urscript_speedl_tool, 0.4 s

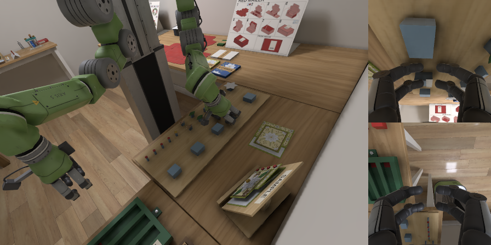R -367 402 243, 2 100 3, -71 0 70, 22, tips 18 -19 131, 18 19 130, -18 19 131, -18 -19 130. L 82 491 537, 32 88 34, -72 0 69, 22, tips 19 19 130, 18 -19 130, -18 -19 131, -18 19 131. Base. Camera 1312, -12 67 73, 98 18 0

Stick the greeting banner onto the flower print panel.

speedl(in_tool([0.000, 0.000, 0.000, 0.00, 0.00, 0.00]), a=5) # right
rq_move(211) # right
set_thumb([0.000, 0.000, 0.000]) # right
set_index([0.000, 0.000, 0.000]) # right
set_middle([0.000, 0.000, 0.000]) # right
set_ring([0.000, 0.000, 0.000]) # right
speedl(in_tool([0.001, 0.000, 0.001, 0.00, 0.00, 0.00]), a=5) # left
rq_move(225) # left
set_thumb([0.000, -0.014, 0.002]) # left
set_index([0.000, 0.011, 0.002]) # left
set_middle([0.000, 0.013, 0.000]) # left
set_ring([0.000, -0.013, 0.000]) # left
set_base([0.000, 0.000, 0.000])
